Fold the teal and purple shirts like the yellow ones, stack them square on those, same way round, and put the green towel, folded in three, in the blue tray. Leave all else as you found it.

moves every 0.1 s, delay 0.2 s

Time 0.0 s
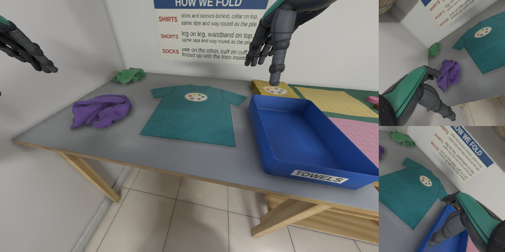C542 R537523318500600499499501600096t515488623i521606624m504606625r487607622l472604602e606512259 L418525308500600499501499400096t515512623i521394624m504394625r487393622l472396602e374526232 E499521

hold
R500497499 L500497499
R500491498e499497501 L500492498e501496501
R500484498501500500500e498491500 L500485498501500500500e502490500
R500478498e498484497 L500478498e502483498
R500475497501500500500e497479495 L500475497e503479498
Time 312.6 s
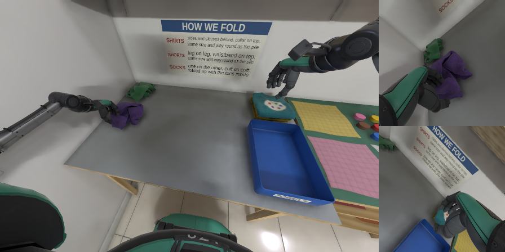C549 R570563340499600509494491599040t515519624i521574625m504574625r487575622l472576609e614558249 L399615360501600503484503401042t515481624i521424625m504425625r487424621l472422609e378560252 E509543

hold
hold
L501502500
L501506500
L502510500
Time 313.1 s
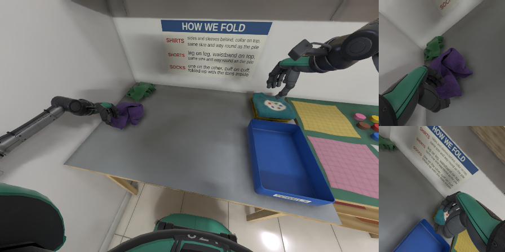C549 R570563340499600509494491599040t515519624i521574625m504574625r487575622l472576609e614558249 L398617360501600504485504401042t515481624i521424625m504425625r487424621l472422609e379561252 E509543

L503513501
L503514501
L503515501
L503514500
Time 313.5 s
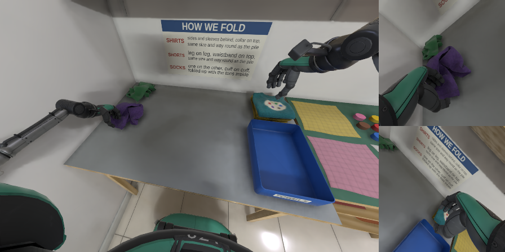C549 R570563340499600509494491599040t515519624i521574625m504574625r487575622l472576609e614558249 L399622360501600504485504401042t515481624i521424625m504425625r487424621l472422609e380564252 E509543

L503514500
L502512500
L502509501
L501506500
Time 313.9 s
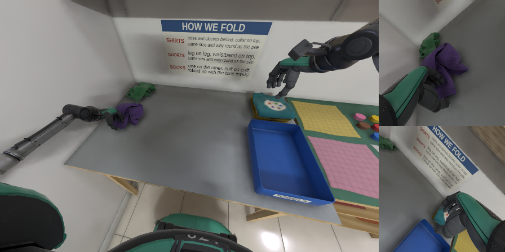C549 R570563340499600509494491599040t515519624i521574625m504574625r487575622l472576609e613558249 L400627360501600504485504401041t515481624i521425625m504425625r487424621l472422609e382567253 E509543

hold
hold
Lt500497500i500502500m500502500r500502500l500503500
Lt500495500i500504500m500504500r500505500l500506500
Li500504500
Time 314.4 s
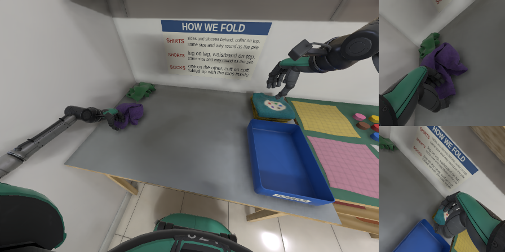C549 R570563340499600509494491599040t515519624i521574625m504574625r487575622l472576609e613558249 L400627361501600505486505401040t515481624i521426625m504426625r487425621l472423609e382567253 E509543

Lt500496500i500504500m500504501r500505500l500505500
Lt500496500i500504500m500504501r500505500l500505500
Lt500496500i501504500l500505500
Lt500496500i501504500m500505500r500505500l500505500
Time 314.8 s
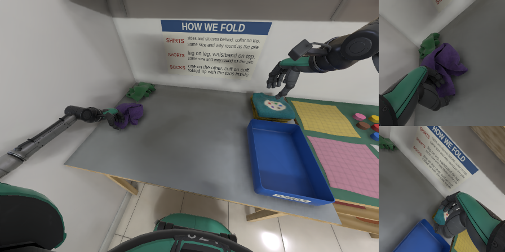C549 R570563340499600509494491599040t515519624i521574625m504574625r487575622l472576609e613558249 L400627361501600505486505401031t515475624i520429625m504430625r487431621l472430609e382567253 E509543

Lt500496500i500504500m500505500r500504500l500505500
Lt500496500i500504500m500505500r500505500l500505500
Lt500496500i500504500m500505500r500505500l500505500
Lt500496500i500505500m500505500r500505500l500505500
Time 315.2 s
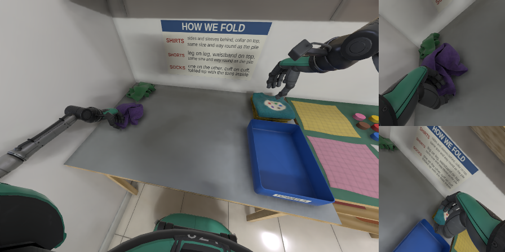C549 R570563340499600509494491599040t515519624i521574625m504574625r487575622l472576609e613558249 L401627361501600505485505401022t515471624i521432625m504435625r487436621l472436609e382567253 E509543

Lt500496500i500505500m500505500r500505500l500505500
Lt500496500i500505500m500505500r500505500l500505500
Lt500496500i500505500m500505500r500505500l500505500
Lt500495500i500506500m500505500r500505500l500505500
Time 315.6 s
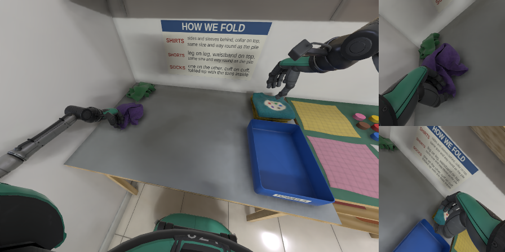C549 R570563340499600509494491599040t515519624i521574625m504574625r487575622l472576609e613558249 L401627361501600505485505401013t515466624i521436626m504441625r487442622l472443609e382567253 E509543

Lt500495500i500506500m500505500r500505500l500505500
Lt500495500i500507500m500505500r500505500l500505500
Lt500495500m500506500r500505500l500504500
Lt500494500i500501499m500506500r500505500
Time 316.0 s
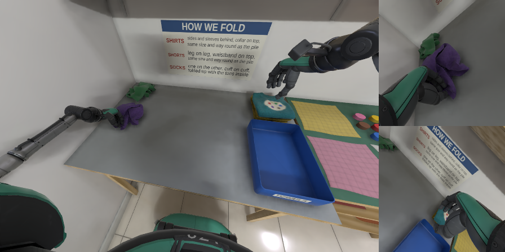C549 R570563340499600509494491599040t515519624i521574625m504574625r487575622l472576609e613558249 L401627361501600505485505401003t515461625i521441626m504446626r487448622l472449609e382567253 E509543

Lt500493499m500506499
Lt500493499m500506499
Lt501491497i500506499m500504498
Lt502479491i499513496m501507496
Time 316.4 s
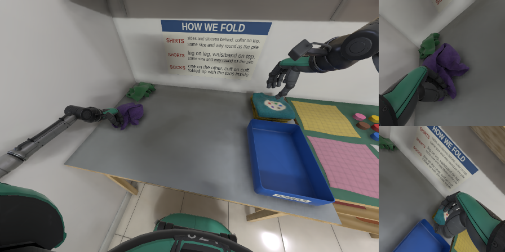C549 R570563340499600509494491599040t515519624i521574625m504574625r487575622l472576609e613558249 L401627361501600505485505401000t515459626i521442625m504449627r487453622l472451609e382567253 E509543

Lt504468484i499519493m501510494
Lt504466482i499519492m501511494
hold
Lt504471484
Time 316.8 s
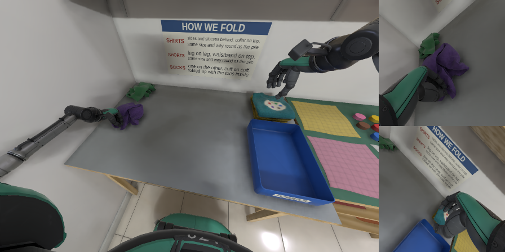C549 R570563340499600509494491599040t515519624i521574625m504574625r487575622l472576609e613558249 L401627361501600505485505401000t515454624i522445626m504451625r487453622l472451609e382567253 E509543

hold
L500505498i496516493
hold
hold
Lt503480488i495509495
